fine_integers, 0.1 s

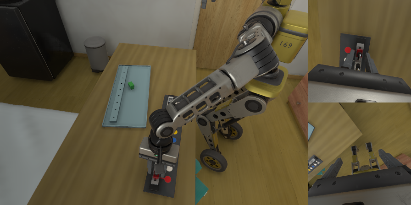R 341 -16 300, 0 0 -100, 0 -100 0, 110. L 103 776 49, -7 20 -98, 94 33 0, 32. Base. Camera -30 984 641, 39 -56 -73, -81 -59 1
34106,-1619,30028,-31407,15,3,11000,10292,77638,4878,-17143,-24175,-1770,3207,0,0,0

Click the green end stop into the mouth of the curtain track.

34110,-1613,30030,-31407,17,2,11000,10368,77625,5887,-17154,-24172,-1749,3207,-2,3,1
